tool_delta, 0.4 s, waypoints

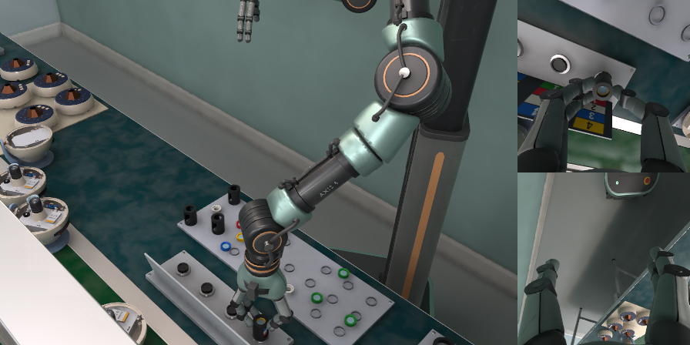R -20 627 1512, 0 100 0, -23 0 -97, 126, tips 0 -75 146, 12 74 147, -12 74 147. L 10 838 646, 0 100 0, 89 0 -45, 22, tips 0 20 145, 12 -18 146, -12 -19 147. Base. Camera 893, 0 61 79, 100 -1 0

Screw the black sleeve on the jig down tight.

R500500500500500500500 L498500500500500610485t500492497i500506499m500506499 B500500500
